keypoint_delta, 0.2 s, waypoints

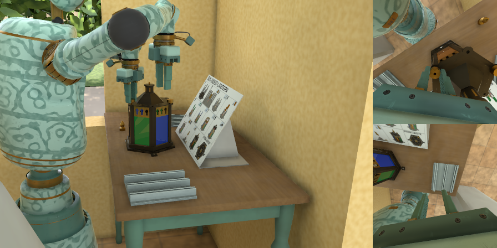R -65 234 1177, 0 100 -1, 57 0 -82, 34. L -204 348 1447, 1 100 0, 50 -1 86, 24. Base. Camera 1336, 1 29 96, 100 -2 0

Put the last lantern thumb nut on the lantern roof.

R500500500 L500501499496501471506501526 B500500500
